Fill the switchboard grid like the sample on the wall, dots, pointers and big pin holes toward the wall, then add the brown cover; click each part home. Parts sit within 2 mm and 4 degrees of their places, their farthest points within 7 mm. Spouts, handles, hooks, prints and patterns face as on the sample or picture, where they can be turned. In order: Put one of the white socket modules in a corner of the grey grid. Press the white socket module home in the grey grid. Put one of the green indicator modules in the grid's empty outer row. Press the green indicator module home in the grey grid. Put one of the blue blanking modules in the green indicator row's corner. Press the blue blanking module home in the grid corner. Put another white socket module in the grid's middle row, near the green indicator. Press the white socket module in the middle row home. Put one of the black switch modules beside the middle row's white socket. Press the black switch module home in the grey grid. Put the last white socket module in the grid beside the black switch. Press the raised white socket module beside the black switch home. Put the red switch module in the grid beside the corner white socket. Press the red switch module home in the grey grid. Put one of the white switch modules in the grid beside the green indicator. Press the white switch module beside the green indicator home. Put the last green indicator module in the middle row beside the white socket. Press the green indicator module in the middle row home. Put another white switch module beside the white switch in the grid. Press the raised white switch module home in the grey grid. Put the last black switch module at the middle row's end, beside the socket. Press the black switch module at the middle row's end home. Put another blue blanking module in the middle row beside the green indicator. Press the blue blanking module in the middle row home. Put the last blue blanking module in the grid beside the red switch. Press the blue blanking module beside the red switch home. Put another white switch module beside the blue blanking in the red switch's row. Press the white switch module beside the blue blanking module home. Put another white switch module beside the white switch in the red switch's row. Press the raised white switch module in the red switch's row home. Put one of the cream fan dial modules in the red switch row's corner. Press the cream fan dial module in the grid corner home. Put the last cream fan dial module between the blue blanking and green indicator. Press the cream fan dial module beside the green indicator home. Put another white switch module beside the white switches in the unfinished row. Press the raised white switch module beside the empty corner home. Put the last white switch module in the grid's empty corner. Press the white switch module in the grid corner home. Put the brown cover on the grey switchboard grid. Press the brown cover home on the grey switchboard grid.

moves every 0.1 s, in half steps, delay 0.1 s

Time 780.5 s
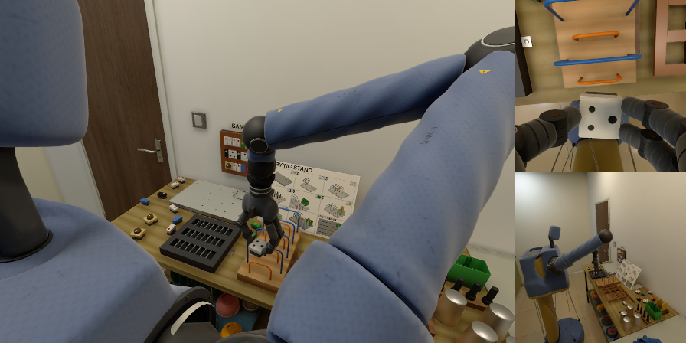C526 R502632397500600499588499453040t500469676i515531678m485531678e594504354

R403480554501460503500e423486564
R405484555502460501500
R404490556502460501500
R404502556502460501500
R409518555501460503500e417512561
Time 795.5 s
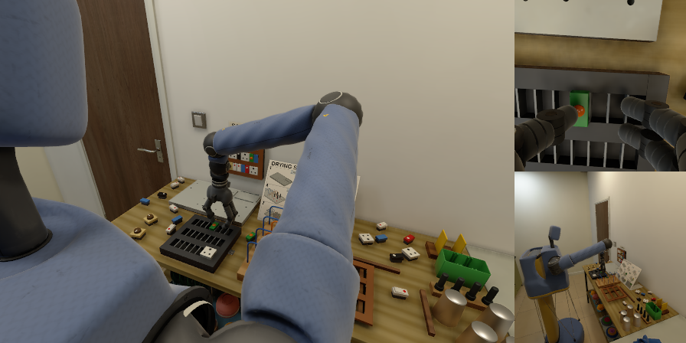C526 R464661461496600502592504461049t500461678i515532678m485532678e549534401

R557398480499516497500t500507498
R578418475498516499500t500507498
R594442469498516499500
R602458467498518499500
R604470463496518498500t500501500e581482443
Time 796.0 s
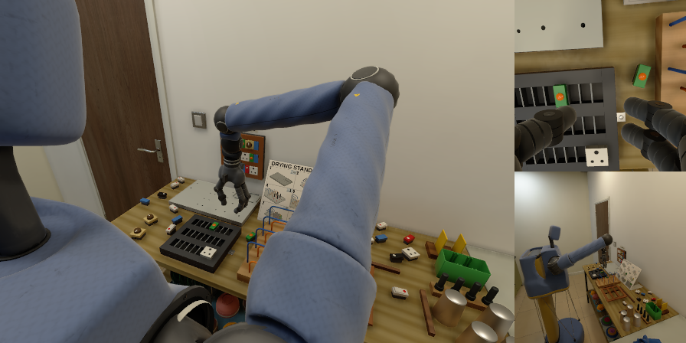C526 R480638456497600502586503449048t500463677i515534678m485534678e564520389

R606478460496518498500e577486441
R605488457498516499500e578496439
R607496458498516499500
R608498461498516499500
R608502461499518497500
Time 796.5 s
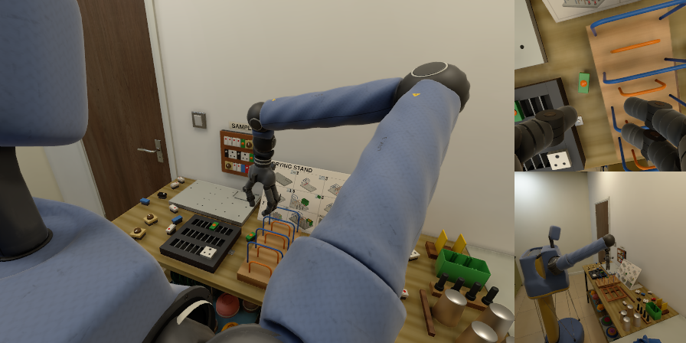C526 R509634446498600501577503436047t500464677i515534678m485534678e586518372

R608504461499518497500e569510434
R608506461499516497500e566510433
R608506465498516499500e563514433
R609510466498518499500e558518435
R611510471498518499500
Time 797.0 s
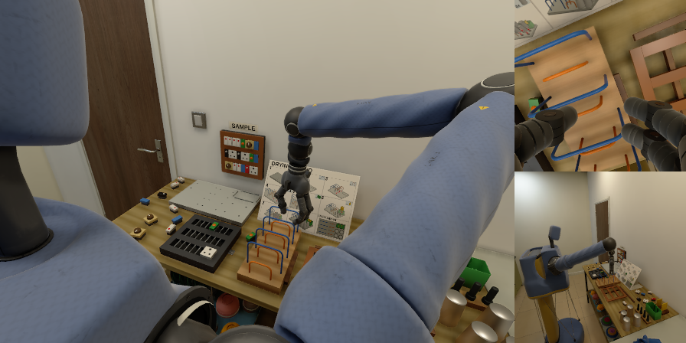C526 R538635436498600501566502425047t500464677i515534678m485534678e605520354

R611512476499516497500
R610512482499516497500
R611514485499516497500e537520449
R614516493499518497500e532520456
R613516499499518497500e528522463
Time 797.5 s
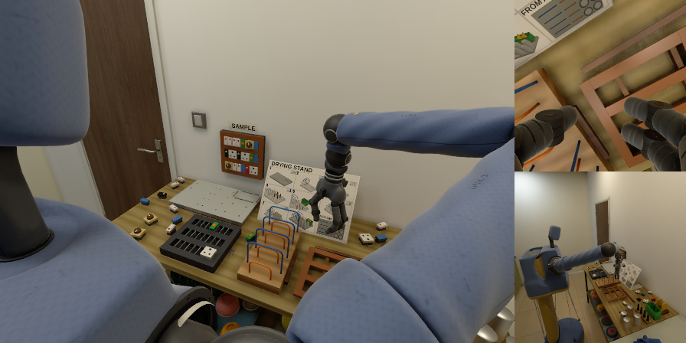C526 R568639430499600500554501416047t500464677i515534678m485534678e617525337

R611518507499518497500e522524475
R609520515501516498500e516524486
R607524528501516498500
R604526538502516496500
R599530548500518496500
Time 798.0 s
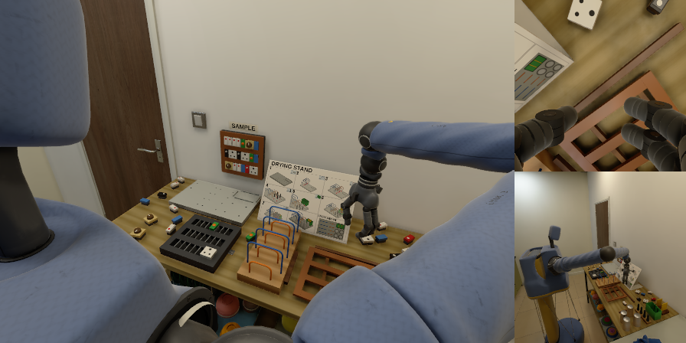C526 R598645433498600500541500409047t500464677i515534678m485534678e623531331

R594528557500518496500
R591530560502516496500
R591532560502516496500e478534561
R590538557e473536567
R582542555e469542570
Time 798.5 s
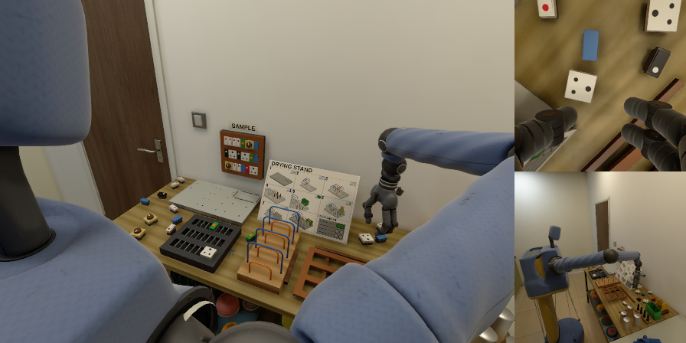C526 R624654447499600499526499403047t500464677i515534678m485534678e620538342

R559552539
R532554521
R511536505
hold
hold
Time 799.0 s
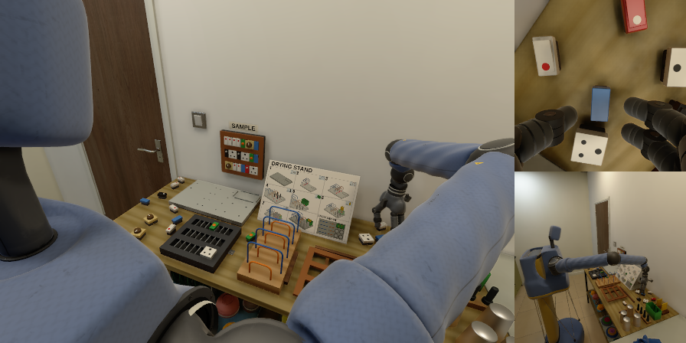C526 R638666455500600499525499403047t500464677i515534678m485534678e615547352

hold
hold
hold
hold
R496496500
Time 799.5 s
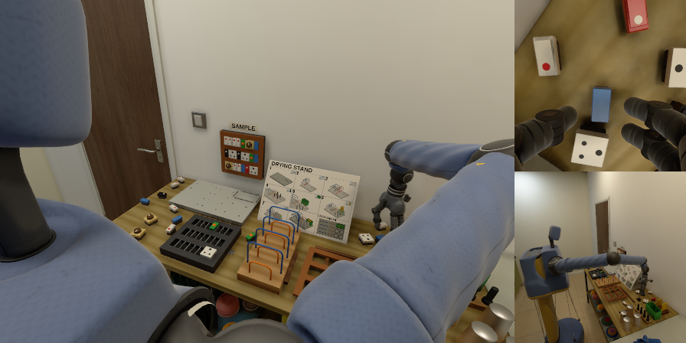C526 R638666455500600500525500403047t500464677i515534678m485534678e616547352

hold
hold
hold
R502512496500502500500t500505500i500495500m500496500
R505526496
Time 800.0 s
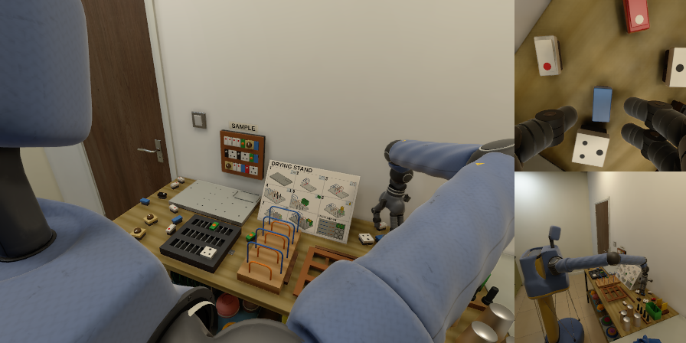C526 R638666455500600500525500403047t500464677i515534678m485534678e616547352

R503532495t500505500m500496500
R499524497t500505500i500495500m500496500
R496516498502500501500t500505500i500496500m500496500
R496508498t500505500i500496500m500496500
R496502498t500505500i500496500m500496500
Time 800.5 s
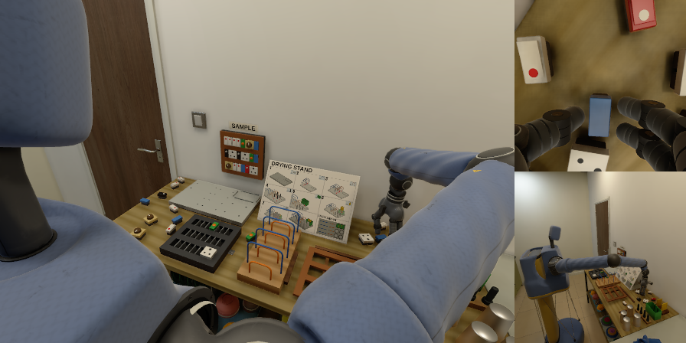C526 R639673455500600500524500403032t500472677i515527678m485528678e616551353

Rt500505500i500496500m500496500
Rt500505500i500496500m500496500
Rt500505500i500496500m500496500
Rt500505500i500496500m500496500
Rt500500499i500501500m500496500
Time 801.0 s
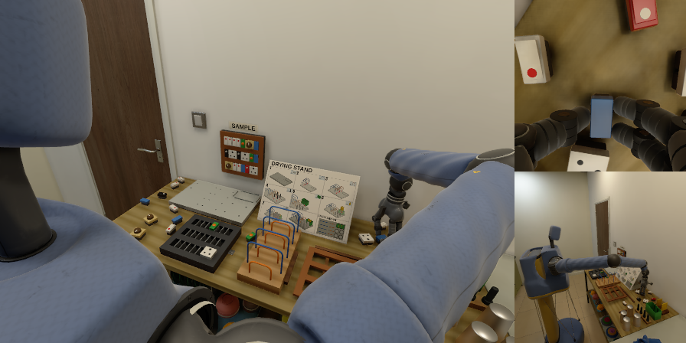C526 R638674455500600500524500403021t500479677i515522678m485523678e616552352

Rt500506498i500496499m500497499
Rt500512495i500491497m500492497
Rt500518493i500486495m500488496
R497494496m500488496
Ri500486495m500487495
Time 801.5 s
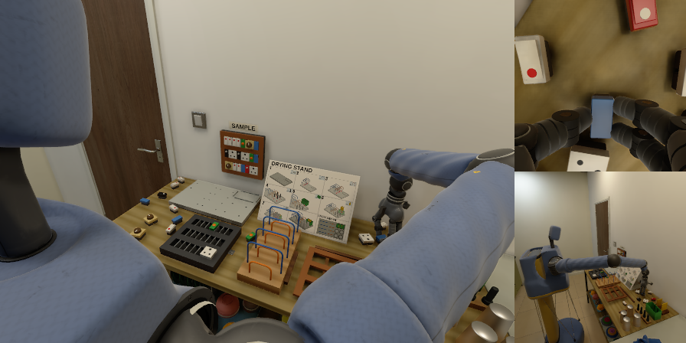C526 R638674455500600500524500403018t500481676i515521678m485522678e616552352

hold
Rm500487496
Rm500488496
R497474496
R495436493
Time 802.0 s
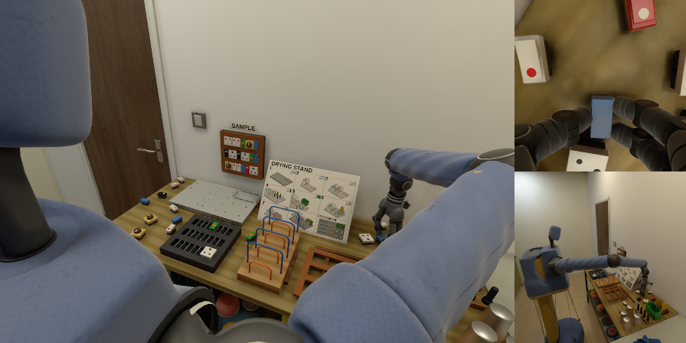C526 R638673455500600500524500403018t500481676i515521678m485522677e617551352

R486400488
R472388488
R457392487498496499500e490442488
R438404489498490499500e488444492
R421416491497484501500e486448493
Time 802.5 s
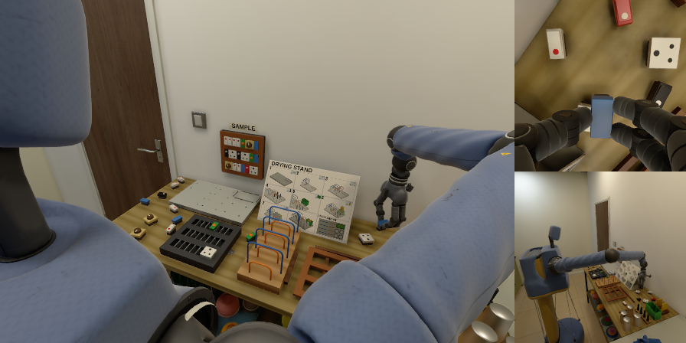C526 R632649452501600501526500403018t500481676i515521678m485522677e617538346

R408432491499482502500
R398446493499480502500
R392456492497480501500
R386466494497482501500
R383476496499482502500
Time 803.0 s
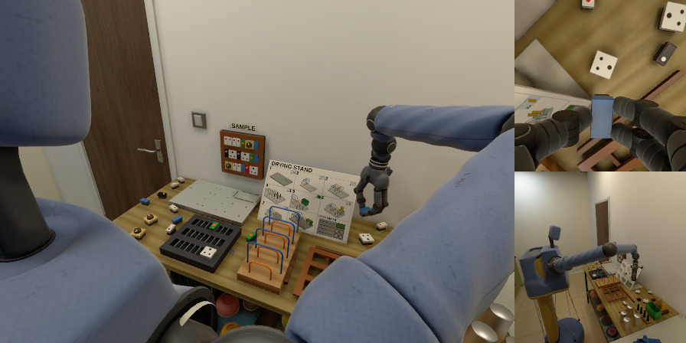C526 R608634450501600500541500409018t500481676i515521678m485522677e615527343

R383484496499482502500e481486520
R385486497499482502500e478486525
R382488498499482502500e474484529
R382490498499482502500e462466530
R382492498499482502500e456464534
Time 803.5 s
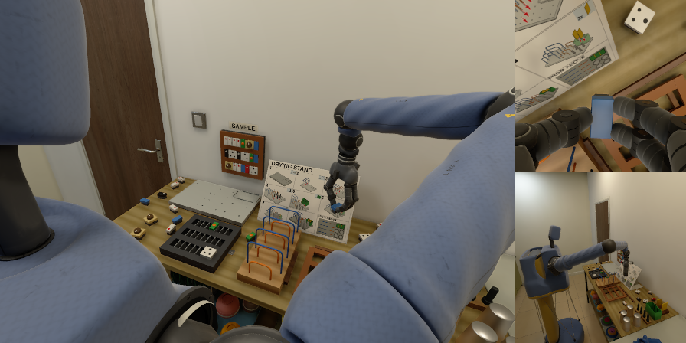C526 R578631450501600500555500417018t500481676i515521678m485522677e610521347

R384490499499482502500e461478536
R386494500499482502500e465492538
R386496500499482502500e463494542
R385498502500482500500
R384496504502482501500
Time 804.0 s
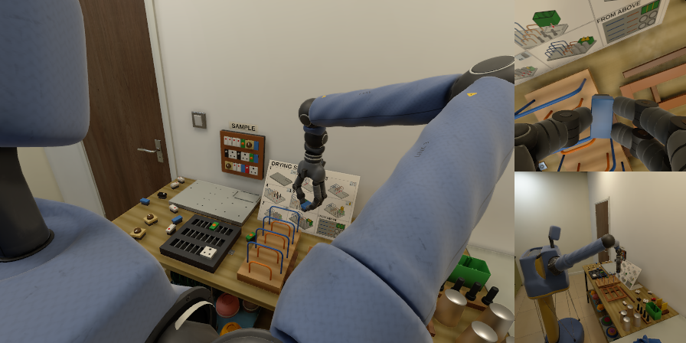C526 R548630450500600500568499427018t500481676i515521678m485522677e598514357

R384498504501482503500
R384500504499482502500
R383502505500482500500e442496551
R383504505500482500500e438496551
R385504506499480502500e438502551
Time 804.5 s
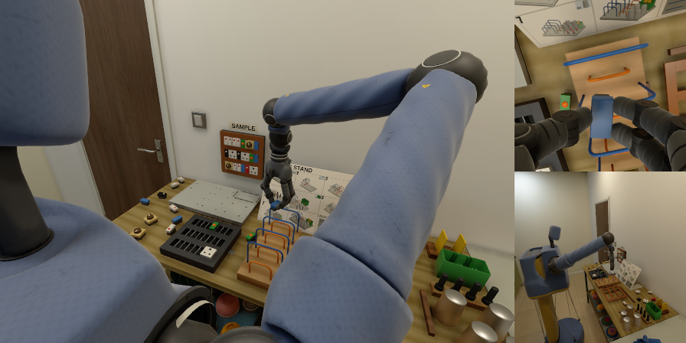C526 R519631452501600500579499439018t500481676i515521678m485522677e585512369

R386510507499482502500e440508552
R388518508502482501500e437514553
R389526506502482501500e434518554
R394538506500482500500e433528556
R403554509499482502500e440542557
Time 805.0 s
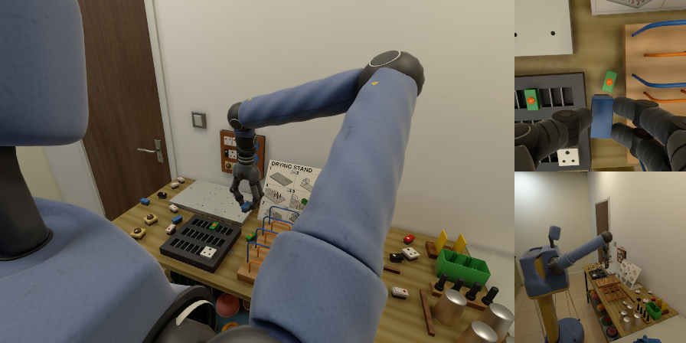C526 R490636454501600500588499453018t500481676i515521678m485522677e567513383

R419574508501484503500e457566554
R443590507502488501500e471576548
R469594504e483572538
R486582502
R497556501502500501500
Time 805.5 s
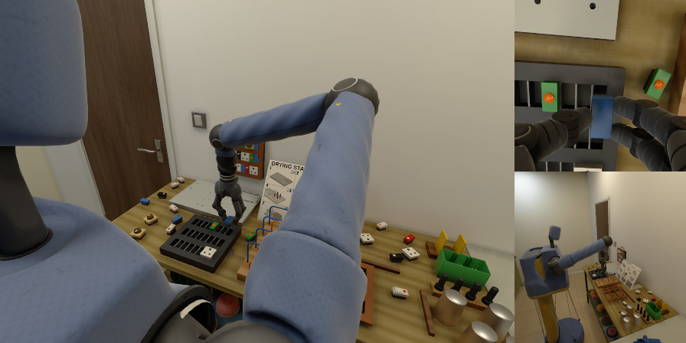C526 R474657456500600499593499463018t500481676i515521678m485522677e555527396

R498526499
hold
hold
hold
R496500498504502497500
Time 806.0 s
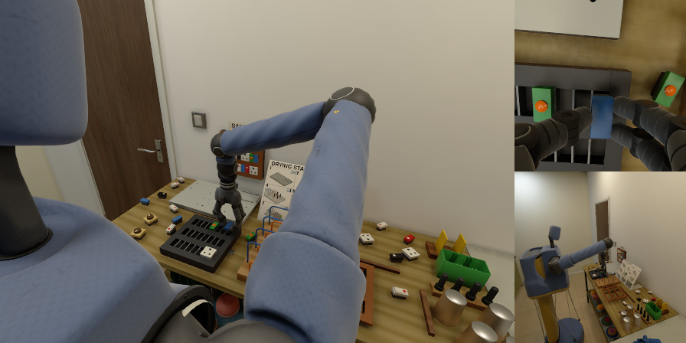C526 R474663456500600500593500463018t500481676i515521678m485522677e555533398

R496504500506504496500
R495508497
R496512498501502498500
R498514499
R498516499
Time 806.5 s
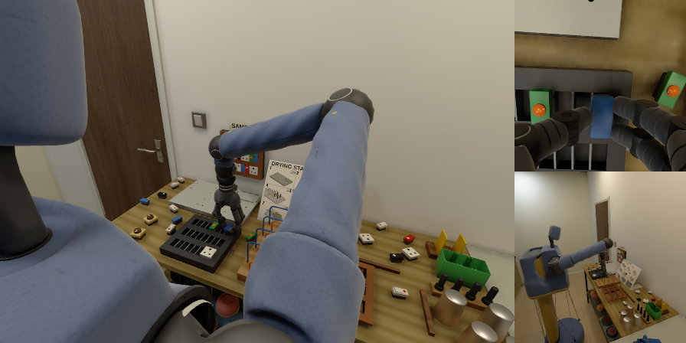C526 R474665456502600503592500461018t500481676i515521678m485522677e554533399

R496520498
R498524499
hold
R501518503
hold
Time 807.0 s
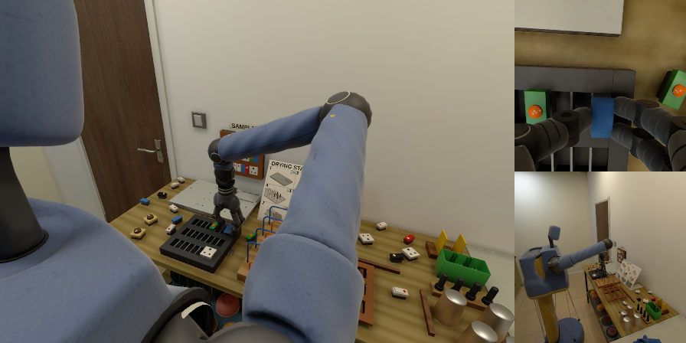C526 R474668456502600503592499461017t500482675i515521677m485522678e554536400

hold
R503518504
R502520505
R500518504
R501518503
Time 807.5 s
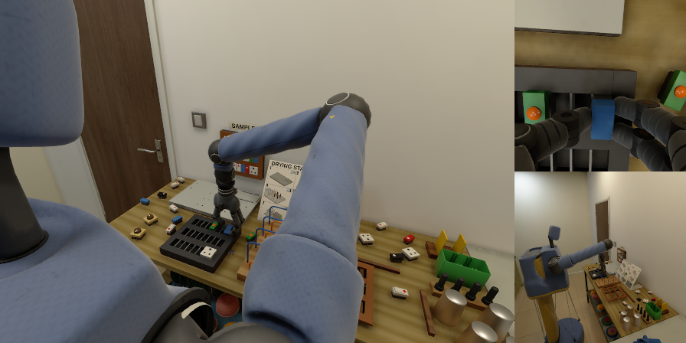C526 R474669456502600503592499461017t500482675i515522677m485522677e554536400

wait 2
R503506504t500508497i500493498m500493498
R503498504t500499500i500499500m500499500
R501496503t500499500i500501500m500501500
R501490503t500498500i500503500m500503500
R500472500t500499500
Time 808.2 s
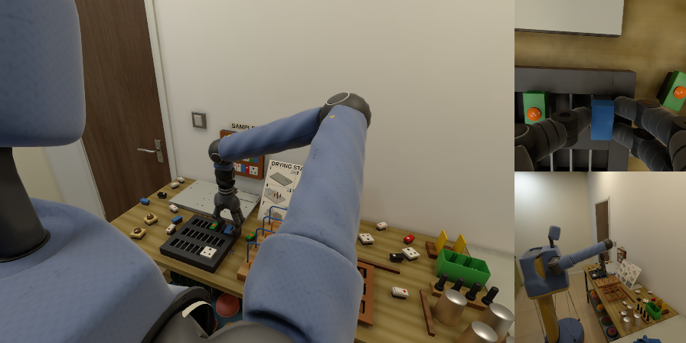C526 R474668456502600502592499461020t500480676i515523677m485523678e554536400

R507456495499500502500
R531462482499500506500t500498500m500499500
R553482475498500508500t500496500i500500501m500499500e566496467
R541500481497500505500t500495501m500500501e547506479
R512510495i500500501e513510497
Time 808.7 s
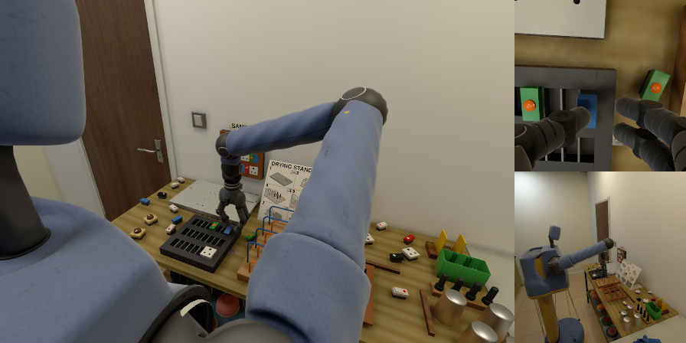C526 R480662454498600502592502461025t500477676i515525677m485525678e563532394

R492518503m500501500
R490520502i500501500
R493532501t500496501
R493546501
R496546498t500491504
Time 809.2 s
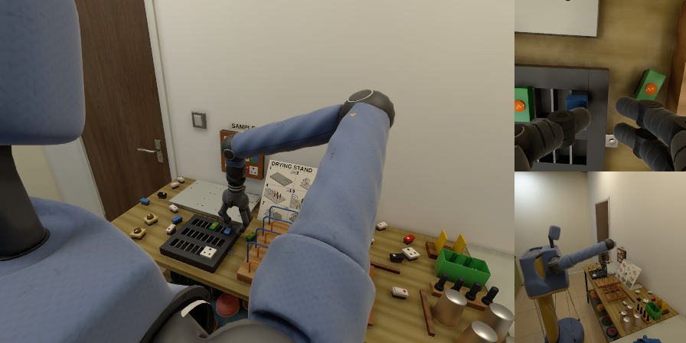C526 R481664453497600502592504461023t500479673i515525678m485526678e564534394

Rt500488507
Rt500485508
Rt500483509
R504534497494500495500t500481510
R504504497t500479510
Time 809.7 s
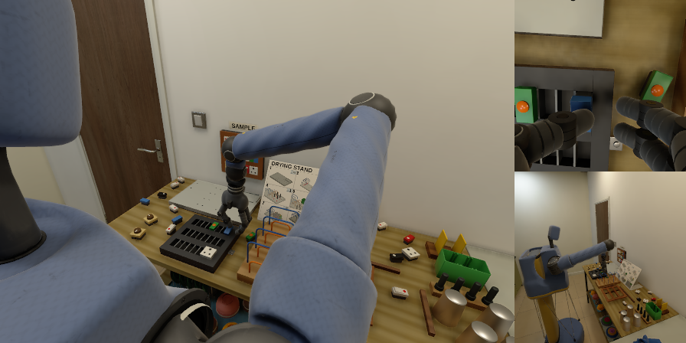C526 R480665454495600504592506461021t500482671i515526678m485526678e565535394

R502474496t500477510
R499464497t500478508
R501464494t500494502
R504476493t500509497
Rt500513495
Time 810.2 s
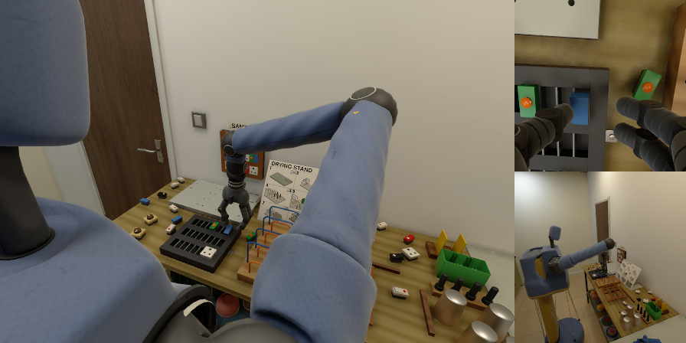C526 R481659454497600501592504461044t500459682i515526678m485526678e565531393

R499498497t500511496
hold
hold
hold
R496500498
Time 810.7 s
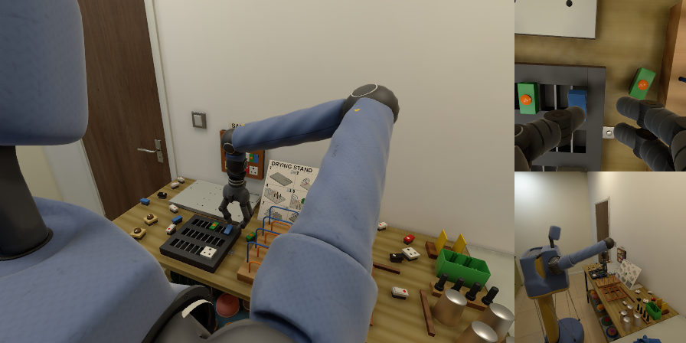C526 R482658453497600501592503461031t500473677i515526678m485526678e565530392

hold
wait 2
R501508507
R504516513
R503518511
R500516504
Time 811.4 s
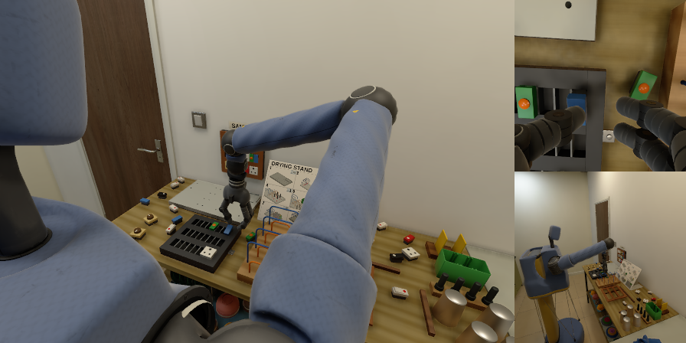C526 R482660454497600501592503461031t500473677i515526678m485526678e564531393

R498512499
R496510498
hold
hold
Rt500499500
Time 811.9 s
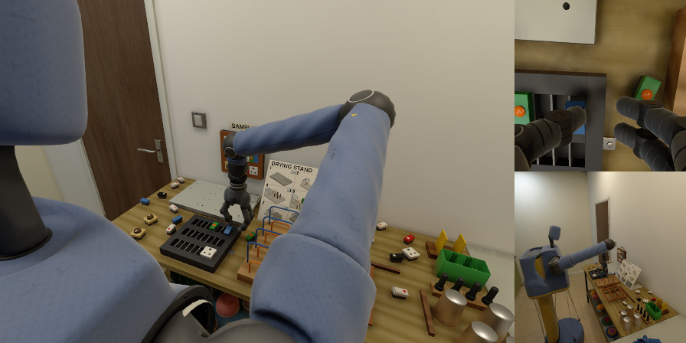C526 R483662455497600501592503461030t500474677i515526678m485526678e564533394

R500504500
hold
R499502502e495496502
R499502502e492496503
R501502503e494502504
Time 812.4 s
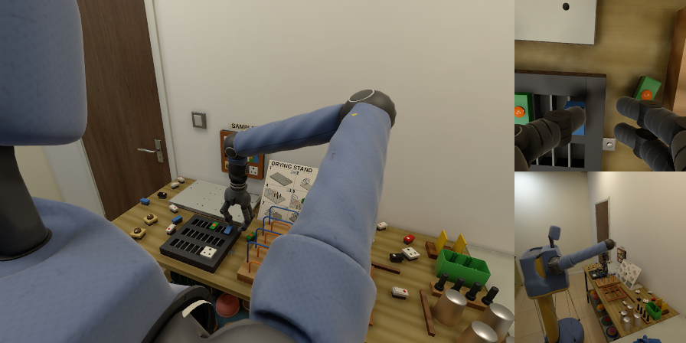C526 R483663455497600501592504461030t500473676i515526678m485526678e565533394

R501500503t500499501
hold
R499500502t500499501
R499500502
R501500503
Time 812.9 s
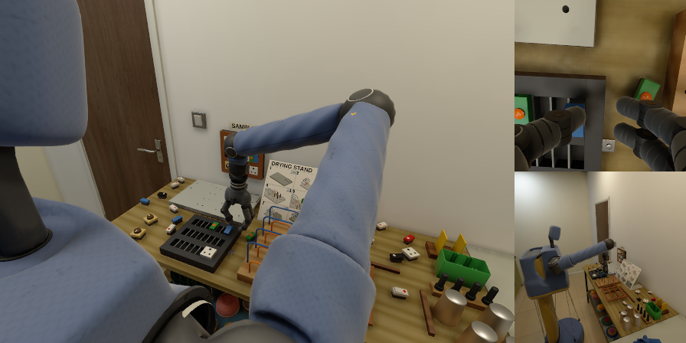C526 R483663456497600501592503461030t500473677i515526678m485526678e564533394

R501500503
hold
R499500502
hold
hold
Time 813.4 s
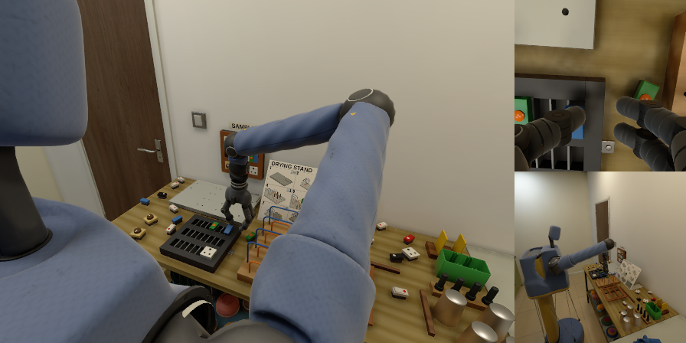C526 R484662457497600501592503461031t500473677i515526678m485526678e564533394

hold
R497484501
R496472498
R491472487
R485484472
R487494478t500501499
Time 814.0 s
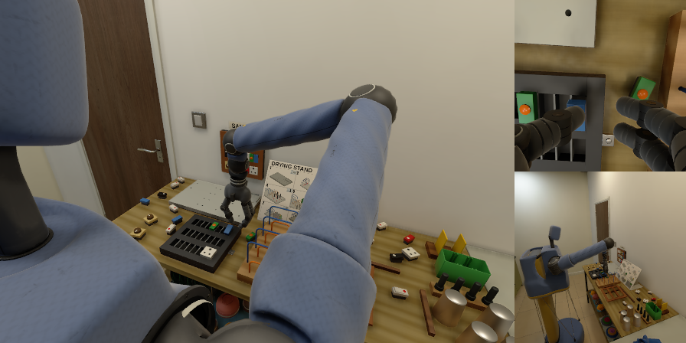C526 R483658455497600501592503461031t500472677i515526678m485526678e564530393

hold
hold
R498498499
R498498499
R502504505
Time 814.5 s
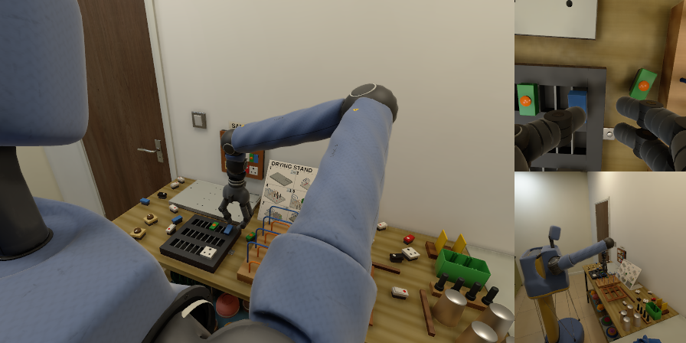C526 R482658453497600501592503461030t500473676i515526678m485526678e564530393

R503514511
R502518510
R498516504
R498512499
R498508499
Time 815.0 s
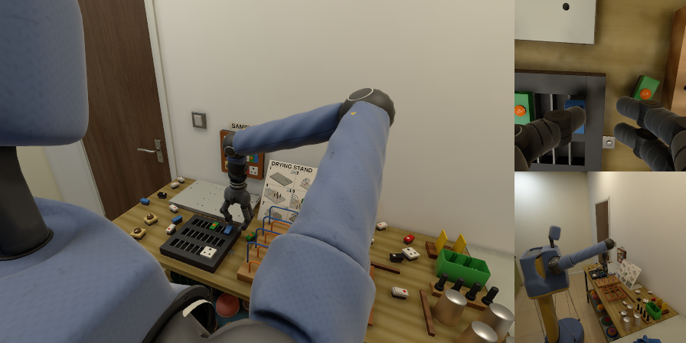C526 R483662455497600501592503461030t500473676i515526678m485526678e564532394

R498504499
Rt500499501
hold
R497500501
hold
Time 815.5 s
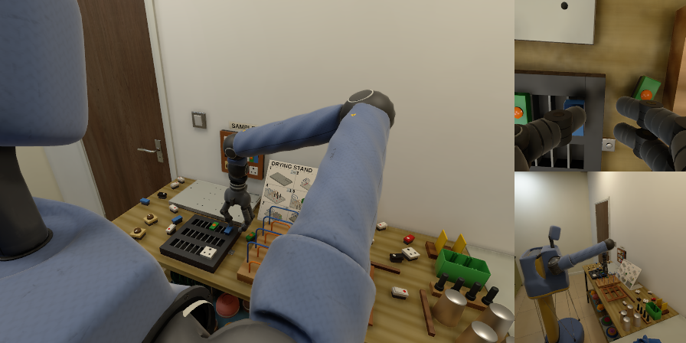C526 R483663455497600501592503461030t500473676i515526678m485526678e564533394

R497498501
R499498502
hold
R499498502
hold
